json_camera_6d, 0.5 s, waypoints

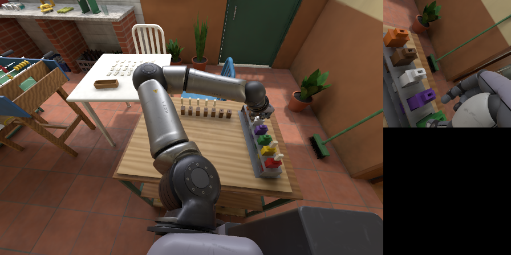R 270 -37 588, 4 60 80, 92 -33 21, 16, tips 13 19 104, 12 60 106, 5 36 62, -8 34 55. Base. Head -85 52. Camera 1419, 0 -61 -79
{"arm": {"position": [0.270, -0.037, 0.588], "rotation": [-0.392, -0.727, 0.564, 0.919, -0.334, 0.208], "gripper": 0.016, "thumb": [0.013, 0.019, 0.104], "index": [0.012, 0.060, 0.106], "middle": [0.005, 0.036, 0.062], "ring": [-0.008, 0.034, 0.055]}, "base": [0.000, 0.000, 0.000], "head": [-1.484, 0.907]}

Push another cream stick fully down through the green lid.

{"arm": {"position": [0.185, -0.123, 0.662], "rotation": [-0.868, -0.390, 0.307, 0.497, -0.697, 0.518], "gripper": 0.016, "thumb": [0.013, 0.019, 0.104], "index": [0.013, 0.059, 0.105], "middle": [0.005, 0.036, 0.062], "ring": [-0.009, 0.034, 0.055]}, "base": [0.000, 0.000, 0.000], "head": [-1.484, 0.907]}
